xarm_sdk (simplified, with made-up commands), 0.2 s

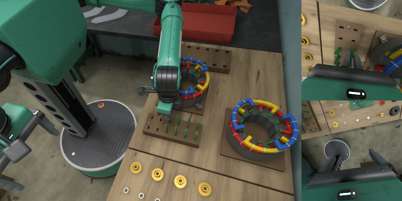R 372 -397 361, 0 0 -100, 0 -100 0, 110. L 561 -66 88, -1 -1 -100, -2 100 -1, 12. Base. Camera 679 -437 729, -26 53 -81, 94 32 -9
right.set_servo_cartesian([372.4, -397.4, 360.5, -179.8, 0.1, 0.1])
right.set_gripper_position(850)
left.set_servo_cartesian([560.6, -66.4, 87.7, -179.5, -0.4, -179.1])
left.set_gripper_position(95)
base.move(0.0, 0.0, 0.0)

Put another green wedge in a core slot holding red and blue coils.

right.set_servo_cartesian([372.4, -397.5, 360.5, -179.9, 0.1, 0.1])
left.set_servo_cartesian([560.8, -66.7, 103.0, -179.5, -0.4, -179.1])
left.set_gripper_position(56)
